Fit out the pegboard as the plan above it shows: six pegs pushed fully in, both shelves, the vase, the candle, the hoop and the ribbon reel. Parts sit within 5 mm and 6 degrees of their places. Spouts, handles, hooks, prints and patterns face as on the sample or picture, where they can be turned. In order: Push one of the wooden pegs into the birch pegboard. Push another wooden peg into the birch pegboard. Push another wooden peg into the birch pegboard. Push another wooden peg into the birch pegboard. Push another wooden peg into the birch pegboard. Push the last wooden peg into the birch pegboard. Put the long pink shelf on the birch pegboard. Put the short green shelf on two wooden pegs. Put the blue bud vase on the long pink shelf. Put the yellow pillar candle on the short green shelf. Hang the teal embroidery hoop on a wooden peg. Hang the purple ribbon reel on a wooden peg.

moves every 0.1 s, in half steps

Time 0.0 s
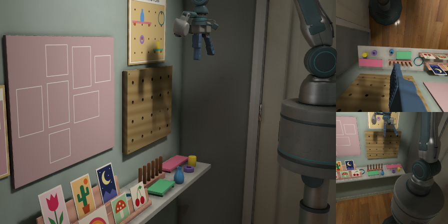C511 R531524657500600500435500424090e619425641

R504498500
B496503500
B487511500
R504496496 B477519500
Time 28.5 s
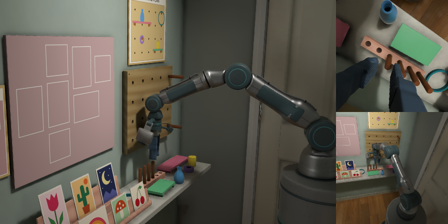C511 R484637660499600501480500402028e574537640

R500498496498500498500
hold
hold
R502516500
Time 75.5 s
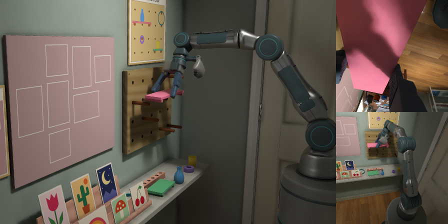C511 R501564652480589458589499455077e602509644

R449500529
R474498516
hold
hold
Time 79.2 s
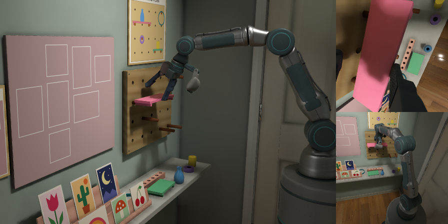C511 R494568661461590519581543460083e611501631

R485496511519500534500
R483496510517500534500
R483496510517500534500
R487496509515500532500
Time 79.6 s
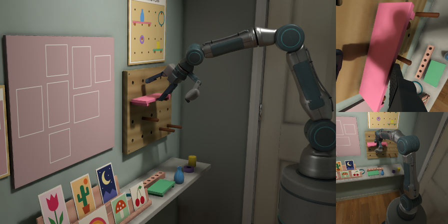C511 R490568663441575529567566466083e619498629

R489496505512500525500
R496496504508500517500
R498496502
hold
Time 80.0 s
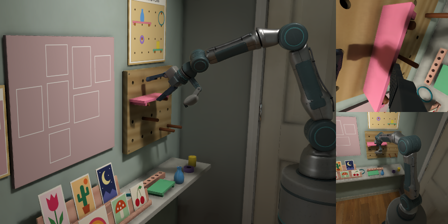C511 R488568664434568533560574470083e621497628

hold
hold
R523500490496502502500
R540502480490504503500
R542510476481506508500
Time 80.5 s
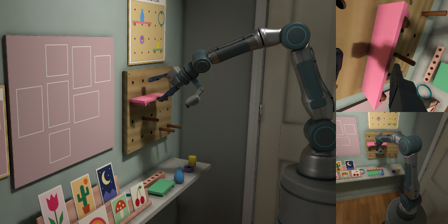C511 R492568662434568531559573467083e625495627

R530522479473510511500
R522532482467514513500
R522532482464516515500
R524530480466516515500
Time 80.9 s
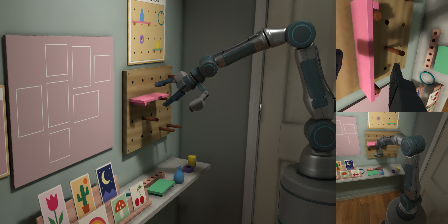C511 R497574658430568523549569446083e629494627

R524528480469516513500
R524528480469518513500
R524530480469518513500
R524532480469520513500
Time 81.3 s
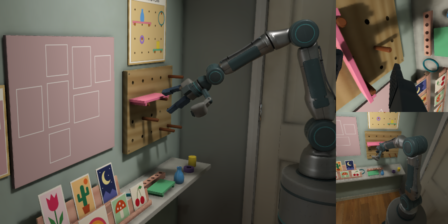C511 R501580654426565517534558426083e632493627

R522532480469520511500
R520532480471520511500
R518530480473522511500
R516532483473524511500
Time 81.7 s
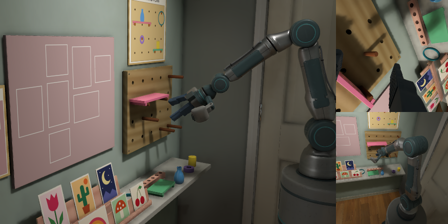C511 R505587651423562515518543411083e632493626

R511532485473526511500
R509534487473524511500
R505534488471524511507
R505534490471524513500
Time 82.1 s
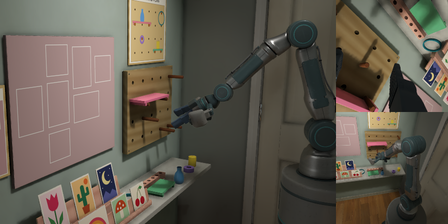C511 R506595648421559517498525403083e629494626

R503532492471524513500
R503534492471524513500
R501534492471524513500
R501536492473524511500
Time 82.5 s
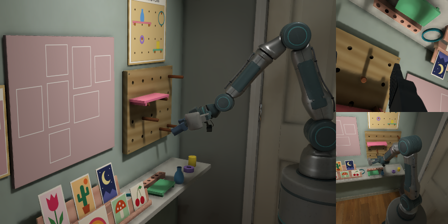C511 R506602647419555519479503402090e622496626

R501534494473522513500
R503534492471522513500
R503536492471522513500
R501536492471524513500
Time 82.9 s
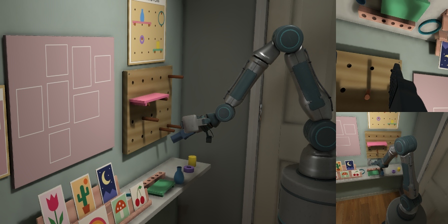C511 R506610645417552521465481409090e615499626

R501538494472524515500
R503536494472522515500
R503536492472522515500
R501536494472522515500
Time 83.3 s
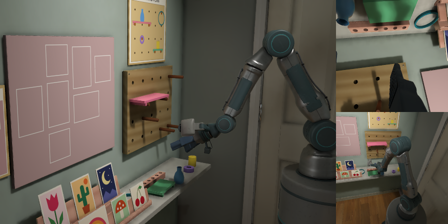C511 R506618644416547525454459422090e606504625

R501538494472522517500
R501540492472520517500
R503540492472520517500
R503538492470520519500
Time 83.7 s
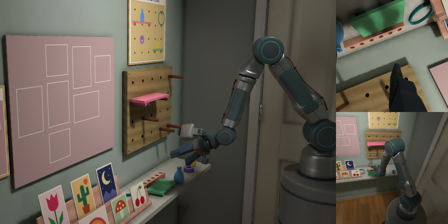C511 R505627642414543529449439439090e596511623

R503538492472520519500
R501540492472520519500
R501540494472518521500
R501540492472518521500
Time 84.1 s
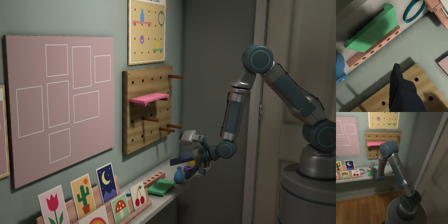C511 R505635641413537532452421461090e586520620

R503540494474518524500
R503540492474516524500
R501540492474514524500
R501538492473514526500
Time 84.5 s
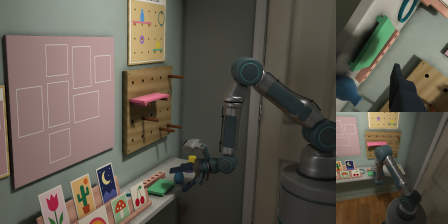C511 R505644639411529536463409483090e576531616

R501540494473512528500
R494542495473510528500
R484540502477510526500
R471532511486506521500
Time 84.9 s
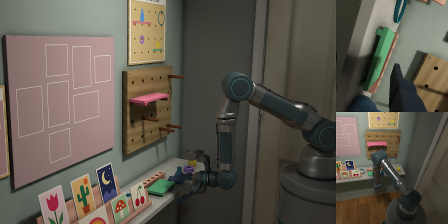C511 R503653638410518539481402503090e567546614

R462522518495502514500
R474508516499502508500
R491500505
hold
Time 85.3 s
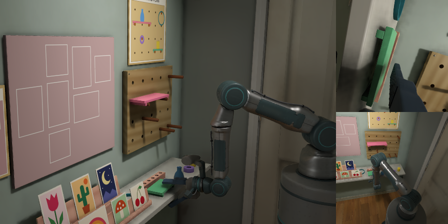C511 R498656641409513540488401506090e563553615

hold
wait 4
R504496502
hold
hold
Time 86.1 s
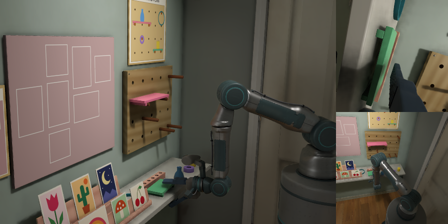C511 R498656641409513540488401505090e563553616

hold
R496506502502500502500
R491514505503500506500
R491520505
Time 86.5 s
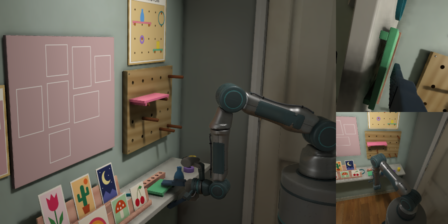C511 R497659642409510540490401504090e562556616

R500518502
R515508493500500502500
R527502487502502502500
R536500483502504502500
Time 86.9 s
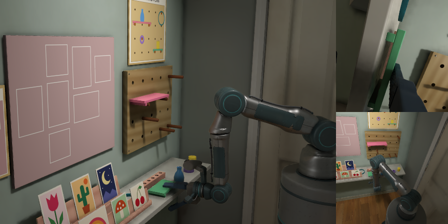C511 R499660640409508541492400503090e561560614

R538500482502504502500
R540500484502504504500
R540500484
R536500483500504502500
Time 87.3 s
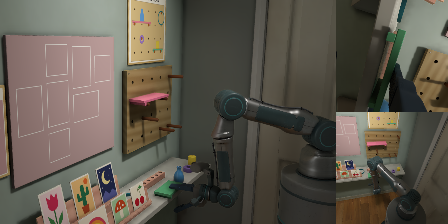C511 R506660637410505543495400502090e561562609

R534500485500504502500
R523500490
hold
hold
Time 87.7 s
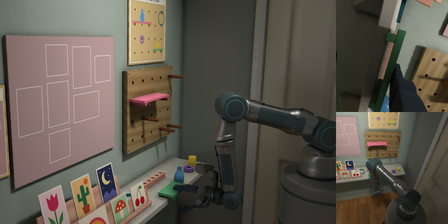C511 R510660635411504544497400502090e561563605

hold
hold
R504498498502500502460
R504498498504500504460
R504496498504500504460
